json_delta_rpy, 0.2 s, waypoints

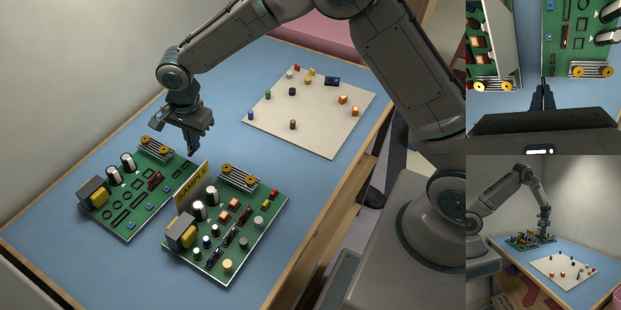R 615 55 96, 0 0 -100, 100 4 0, 3. Base. Camera 164 503 774, 39 -52 -76, -84 -54 -6

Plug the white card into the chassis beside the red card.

{"arm": {"position": {"x": 17.7, "y": 53.3, "z": -0.1}, "rotation": {"roll": 0.2, "pitch": -0.5, "yaw": -2.0}, "grip": 0.00}, "base": {"forward": 0.2, "left": 0.0, "turn_left": 0.0}}
